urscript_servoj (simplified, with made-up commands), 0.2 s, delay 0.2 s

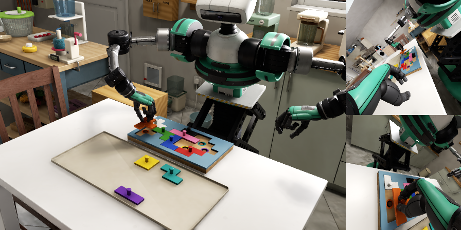R joints 99 57 -95 101 127 -86 -100, 417 -179 86, -1 6 -100, -76 65 5, 6, tips 15 34 125, 24 54 125, 7 57 126, -10 40 63, -21 39 57. L joints 107 114 -96 116 141 -80 -83, 322 362 161, 4 -28 -96, -18 94 -29, 26, tips 15 -26 124, 24 -67 125, 6 -67 126, -9 -40 66, -21 -39 59. Torso joints 174. Base. Camera 1393 572 737, -75 -47 -46, -55 84 3
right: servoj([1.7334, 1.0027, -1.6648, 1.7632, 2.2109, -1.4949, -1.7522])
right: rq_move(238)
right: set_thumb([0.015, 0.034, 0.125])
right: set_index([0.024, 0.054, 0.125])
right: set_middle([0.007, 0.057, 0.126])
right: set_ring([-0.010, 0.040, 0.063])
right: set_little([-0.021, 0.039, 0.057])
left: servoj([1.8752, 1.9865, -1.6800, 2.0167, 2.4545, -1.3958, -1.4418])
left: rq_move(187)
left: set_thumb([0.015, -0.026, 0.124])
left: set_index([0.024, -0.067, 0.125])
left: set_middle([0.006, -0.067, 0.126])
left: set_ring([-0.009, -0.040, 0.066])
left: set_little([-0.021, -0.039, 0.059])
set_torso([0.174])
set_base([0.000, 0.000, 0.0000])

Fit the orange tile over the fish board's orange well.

right: servoj([1.7271, 1.0157, -1.7170, 1.7680, 2.2034, -1.4745, -1.7982])
right: rq_move(255)
right: set_thumb([0.015, 0.038, 0.124])
right: set_middle([0.006, 0.054, 0.125])
right: set_ring([-0.010, 0.041, 0.063])
left: servoj([1.8758, 1.9880, -1.6781, 2.0187, 2.4542, -1.3966, -1.4403])
left: set_thumb([0.015, -0.027, 0.124])
left: set_index([0.023, -0.067, 0.125])
left: set_ring([-0.009, -0.041, 0.066])
set_base([0.000, 0.000, 0.0004])
